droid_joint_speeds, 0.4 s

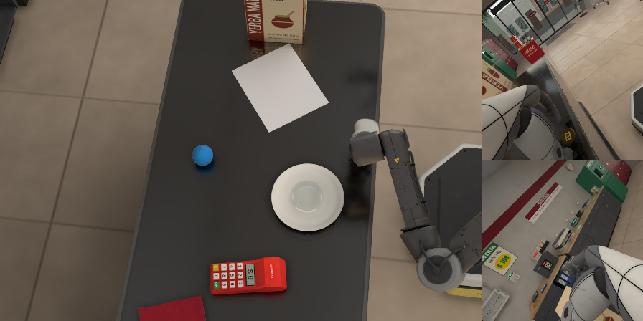R joints 12 77 31 141 -132 73 -36, 518 -337 449, 83 55 -4, 55 -83 -12, 104, tips 9 -10 133, 25 112 135, 7 113 135, -11 113 131. L joints 40 50 -48 124 77 -66 -22, 500 98 16, 0 0 -100, 0 100 0, 29, tips 15 -19 123, 17 -81 124, 7 -47 80, -11 -43 72. Torso joints 751. Camera 614 1000 1872, 12 -40 -91, -99 -13 -7

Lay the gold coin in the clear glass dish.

[0.00, 0.00, 0.00, 0.00, 0.00, 0.00, 0.00, 0.00, 0.000, 0.000, 0.000, 0.000, 0.000, 0.000, 0.000, 0.000, 0.000, 0.000, 0.000, 0.000, -0.03, -0.03, -0.04, -0.04, -0.04, 0.02, -0.03, 0.74, 0.000, 0.002, 0.003, 0.001, 0.005, -0.002, 0.000, 0.000, 0.000, 0.000, 0.000, -0.003, 0.000]
